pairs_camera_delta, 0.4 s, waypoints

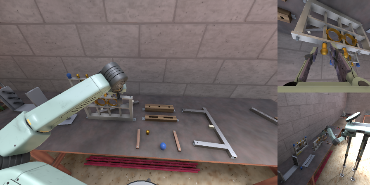R -127 3 554, -18 25 95, -95 20 -23, 38. Base. Head 4 35. Camera 559, 0 -82 -57

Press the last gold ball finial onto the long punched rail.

position x=+0 y=-1 z=-3 | base forward=+0 left=+0 turn_left=+0.0
